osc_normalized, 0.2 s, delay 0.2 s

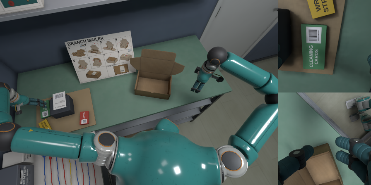R 391 -168 265, 0 0 -100, -94 34 0, 31, tips 0 -24 145, 12 23 147, -12 24 147. L 212 751 118, 0 0 -100, -44 90 0, 126, tips 0 72 146, 12 -71 147, -12 -71 147. Base. Camera -42 102 959, 46 4 -89, 11 -99 1

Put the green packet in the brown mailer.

[0.000, 0.000, 0.000, 0.000, 0.000, 0.000, 0.52, 0.000, 0.000, 0.000, 0.000, 0.000, 0.000, 0.000, 0.000, 0.000, 0.002, 0.002, -0.001, 0.000, 0.000, 0.000, -0.99, 0.000, 0.000, 0.000, 0.000, 0.000, 0.000, 0.000, 0.000, 0.000, 0.000, 0.000, 0.000]
